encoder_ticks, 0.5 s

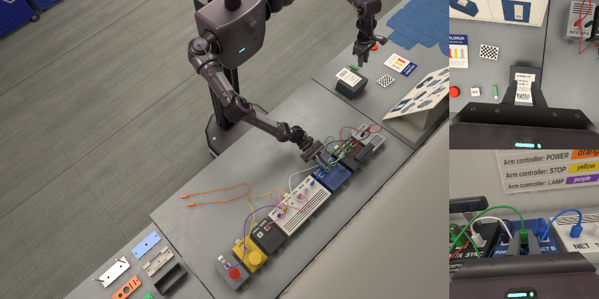R joints 73 12 -130 61 15 -52 -62, 727 -75 65, 97 -1 -26, -1 -100 0, 15. L joints 86 73 -80 96 -83 -6 -68, 513 411 213, 25 0 -97, 0 -100 0, 29. Torso joints 759. Base. Camera 944 -727 1438, -40 24 -88, 67 74 -10
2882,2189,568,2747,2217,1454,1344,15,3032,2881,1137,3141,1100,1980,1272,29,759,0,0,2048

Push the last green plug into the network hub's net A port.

2885,2195,574,2759,2207,1455,1341,0,3033,2883,1138,3142,1098,1980,1272,29,759,0,0,2048
